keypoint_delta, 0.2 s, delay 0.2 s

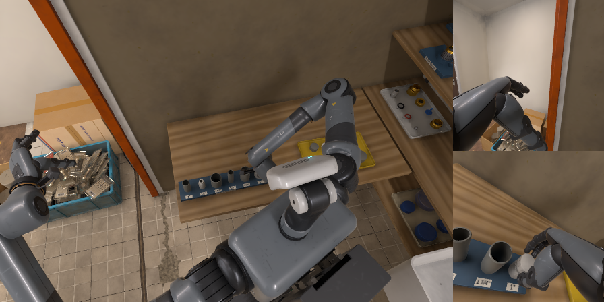R 123 1124 578, 0 100 0, 10 0 99, 43, tips 17 17 124, 26 77 125, 6 77 125, -13 40 66. L -464 638 386, 13 67 73, 81 36 -47, 96, tips 17 13 122, 29 -106 123, 6 -107 125, -18 -107 121. Camera 1208, -2 86 51, 100 2 0

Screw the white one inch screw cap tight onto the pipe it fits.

R501499500532499499470499500t500499500i500501500m500500500r500500500 L500500500
